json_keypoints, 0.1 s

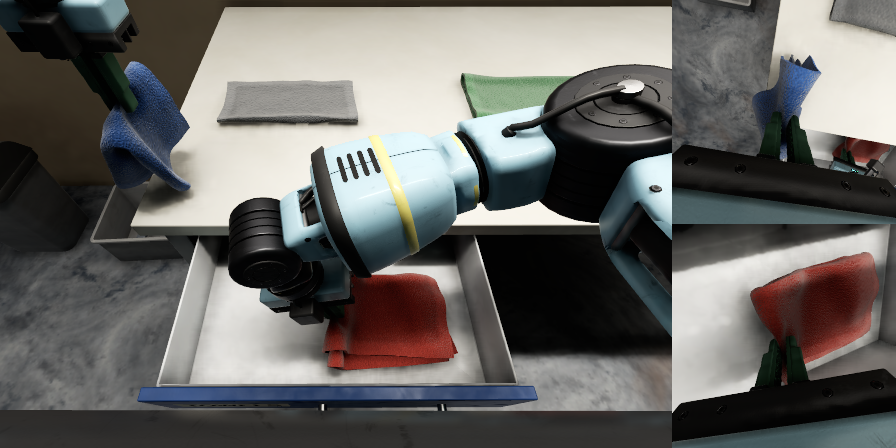R 376 5 732, 0 -33 -95, 0 -95 33, 8. L 576 280 955, 0 0 -100, -1 -100 0, 9. Base. Head 0 56. Camera 213 0 1205, 56 0 -83, 0 -100 0
{"right": {"points": [376.1, 44.0, 845.9, 375.5, 18.0, 727.9, 375.6, -8.4, 737.0]}, "left": {"points": [575.3, 280.0, 1075.3, 575.4, 265.6, 955.3, 575.7, 294.5, 955.4]}, "base": [0.0, 0.0, 0.000], "head": [0.001, 0.976]}

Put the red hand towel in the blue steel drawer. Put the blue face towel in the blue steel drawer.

{"right": {"points": [375.0, 60.0, 834.9, 374.4, 26.5, 719.2, 374.5, 7.0, 726.7]}, "left": {"points": [575.3, 280.0, 1075.5, 575.4, 267.1, 955.5, 575.7, 292.8, 955.5]}, "base": [0.0, -0.2, 0.000], "head": [0.003, 0.977]}
